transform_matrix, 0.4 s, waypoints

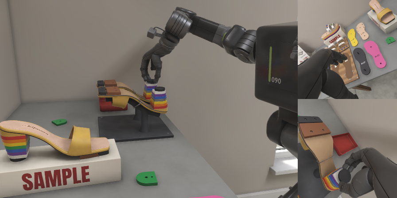R 391 -334 167, 1 -2 -100, 39 -92 2, 30, tips 15 24 125, 24 69 125, 6 70 125, -10 40 66, -22 39 59. L 326 265 315, 0 0 -100, -100 0 0, 96, tips 15 12 123, 21 -106 124, 4 -106 125, -13 -107 122, -28 -104 102. Base. Camera 708 535 343, -32 -91 -27, -94 33 1
right matrix: 0.923 0.386 0.013 0.391 0.386 -0.922 -0.019 -0.334 0.005 0.023 -1.000 0.167; gripper: 0.030; thumb: 0.015 0.024 0.125; index: 0.024 0.069 0.125; middle: 0.006 0.070 0.125; ring: -0.010 0.040 0.066; little: -0.022 0.039 0.059
left matrix: 0.001 -1.000 -0.003 0.326 -1.000 -0.001 -0.001 0.265 0.001 0.003 -1.000 0.315; gripper: 0.096; thumb: 0.015 0.012 0.123; index: 0.021 -0.106 0.124; middle: 0.004 -0.106 0.125; ring: -0.013 -0.107 0.122; little: -0.028 -0.104 0.102
base: 0.000 0.000 0.000

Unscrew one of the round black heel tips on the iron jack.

right matrix: 0.398 0.917 0.020 0.389 0.917 -0.398 -0.008 -0.335 0.001 0.021 -1.000 0.167; gripper: 0.014; thumb: 0.016 0.035 0.122; index: 0.023 0.064 0.124; middle: 0.006 0.064 0.123; ring: -0.010 0.040 0.063; little: -0.021 0.039 0.057
left matrix: 0.001 -1.000 -0.001 0.325 -1.000 -0.001 0.000 0.264 0.000 0.001 -1.000 0.315
